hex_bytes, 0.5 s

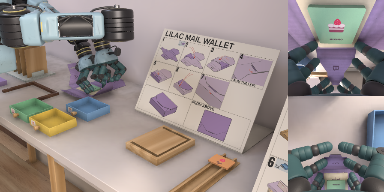R -116 463 1230, 25 94 -25, -71 0 -71, 8, tips 19 -13 107, 19 11 106, -19 21 110, -19 -23 110. L -178 501 1294, 37 85 -38, 71 0 71, 64, tips 19 40 124, 19 -40 124, -19 -41 124, -19 40 124. Base. Camera 521, 0 38 92, 100 0 0

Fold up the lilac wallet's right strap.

7507F76C97FA9EA803EF28008008008008008008008008008008008008038007FD800800800663800800800800800800800800800800800800800800800
